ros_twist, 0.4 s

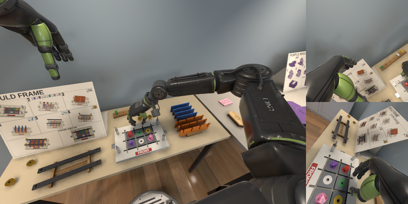R 443 -51 94, -1 -1 -100, 28 96 -1, 27, tips 15 26 124, 24 67 126, 6 68 125, -10 40 66, -21 39 59. L 444 127 424, 0 0 -100, -100 0 0, 96, tips 15 12 123, 21 -106 124, 4 -106 125, -13 -107 122, -28 -104 102. Base. Camera 102 -25 546, 70 -22 -68, -29 -96 0

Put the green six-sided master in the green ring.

right_twist: {linear: {x: 0.100, y: 0.069, z: 0.003}, angular: {x: 0.01, y: 0.00, z: -0.71}}
right_gripper: {position: 0.027}
right_thumb: {thumb_x: 0.000, thumb_y: 0.000, thumb_z: 0.000}
right_index: {index_x: 0.000, index_y: 0.000, index_z: 0.000}
right_middle: {middle_x: 0.000, middle_y: 0.000, middle_z: 0.000}
right_ring: {ring_x: 0.000, ring_y: 0.000, ring_z: 0.000}
right_little: {little_x: 0.000, little_y: 0.000, little_z: 0.000}
left_twist: {linear: {x: 0.000, y: 0.001, z: 0.000}, angular: {x: 0.00, y: 0.00, z: 0.00}}
left_gripper: {position: 0.096}
left_thumb: {thumb_x: 0.000, thumb_y: 0.000, thumb_z: 0.000}
left_index: {index_x: 0.000, index_y: 0.000, index_z: 0.000}
left_middle: {middle_x: 0.000, middle_y: 0.000, middle_z: 0.000}
left_ring: {ring_x: 0.000, ring_y: 0.000, ring_z: 0.000}
left_little: {little_x: 0.000, little_y: 0.000, little_z: 0.000}
cmd_vel: {linear: {x: 0.000, y: 0.000}, angular: {z: 0.000}}
